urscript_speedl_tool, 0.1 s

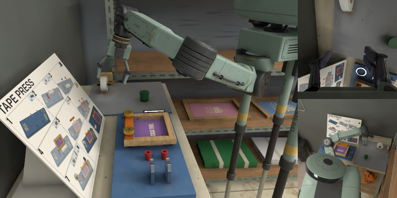R -151 324 914, -29 96 -1, 93 28 21, 92. Base. Camera 1311, 0 42 91, 100 0 0

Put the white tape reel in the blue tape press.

speedl(in_tool([0.082, -0.006, 0.001, 0.03, 0.01, -0.69]), a=5)
rq_move(60)
set_base([0.000, 0.000, 0.00])
